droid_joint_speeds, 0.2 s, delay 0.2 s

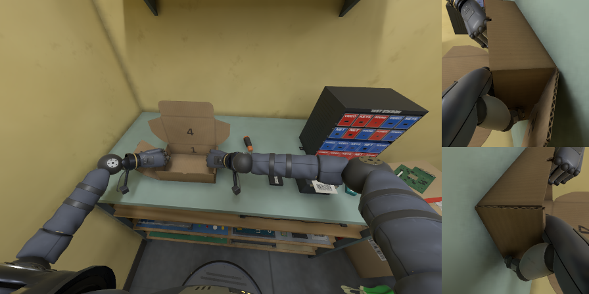R joints 73 20 -102 95 27 -32 1, 560 81 24, 67 4 -74, -6 100 0, 5, tips 18 37 123, 21 58 124, 4 58 124, -13 59 121, -28 59 110. L joints -1 45 1 104 86 -50 -103, 539 319 36, 75 0 -66, -8 99 -9, 0, tips 15 -37 124, 17 -49 125, 6 -45 63, -10 -43 56, -22 -41 51. Torso joints 710. Base. Head 7 46. Camera 129 9 573, 69 8 -72, 12 -99 0

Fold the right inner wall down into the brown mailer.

[-0.34, 0.02, 0.17, 0.04, -0.73, -0.09, 0.10, 1.00, 0.000, 0.000, 0.000, 0.000, -0.007, 0.000, -0.001, 0.005, 0.000, 0.000, 0.000, 0.000, 0.000, 0.000, 0.000, 0.02, 0.00, -0.01, -0.02, 0.00, -0.01, 0.00, 1.00, 0.000, 0.000, 0.000, 0.000, -0.005, 0.000, 0.000, 0.000, 0.000, 0.000, 0.000, 0.000, 0.000, 0.000, 0.000, -0.001, 0.000, 0.000, 0.00, 0.00, 0.00]
